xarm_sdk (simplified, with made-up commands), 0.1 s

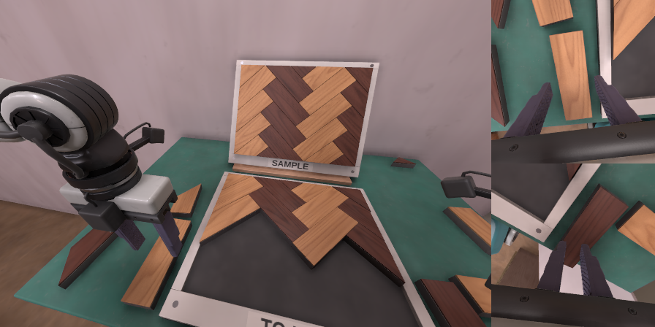R 222 -309 65, -28 -13 -95, 42 -91 0, 23. L 290 204 58, 0 0 -100, -2 -100 0, 69. Base. Camera 156 12 374, 79 11 -60, 14 -99 0
right.set_servo_cartesian([222.2, -309.3, 64.5, 179.8, 18.2, 24.6])
right.set_gripper_position(156)
left.set_servo_cartesian([289.6, 204.1, 58.5, -179.8, -0.1, -0.9])
left.set_gripper_position(461)
base.move(0.0, 0.0, 0.0)

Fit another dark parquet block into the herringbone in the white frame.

right.set_servo_cartesian([219.6, -289.7, 68.2, 179.8, 14.3, 13.5])
right.set_gripper_position(352)
left.set_servo_cartesian([289.4, 204.1, 58.5, -179.8, -0.1, -0.9])
